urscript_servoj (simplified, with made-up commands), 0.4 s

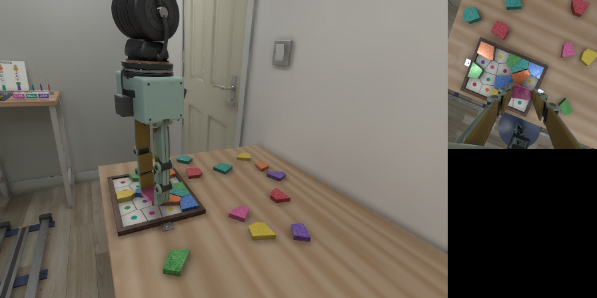R joints -20 37 130 2 13 3, 574 199 71, 1 1 -100, 26 -97 -1, 56. Torso joints 154. Camera 470 -276 356, 47 81 -37, 88 -48 7
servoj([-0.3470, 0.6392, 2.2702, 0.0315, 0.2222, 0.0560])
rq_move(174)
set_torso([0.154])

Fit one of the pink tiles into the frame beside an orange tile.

servoj([-0.3424, 0.6564, 2.2863, -0.0095, 0.2006, 0.1916])
rq_move(178)
